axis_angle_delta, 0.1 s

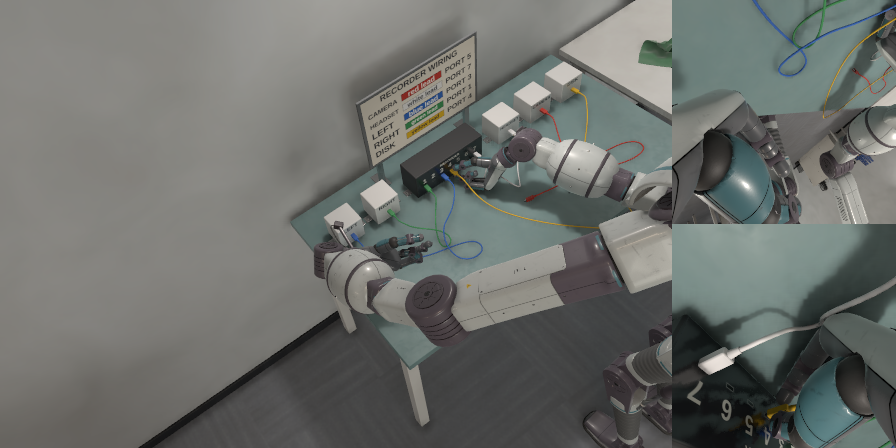R 771 101 43, 82 54 -16, -31 18 -93, 0, tips 21 43 153, 24 73 155, 9 54 87. L 537 425 215, -49 -77 41, 18 37 91, 11, tips 21 -36 153, 23 -80 155, 9 -54 93. Base. Camera -248 924 1560, 58 -21 -79, -55 -81 -19

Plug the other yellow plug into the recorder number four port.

right position: -0.3 0.2 0.0; rotation: -0.25 0.73 0.63 2.9; gripper: 0.8; thumb: 0.1 -0.5 0.1; index: -0.1 0.4 0.0; middle: 0.0 0.0 0.2
left position: 0.0 0.0 0.0; gripper: 1.1; thumb: 0.0 -0.1 0.0; middle: 0.0 0.0 0.0
base: 0.0 0.0 0.0
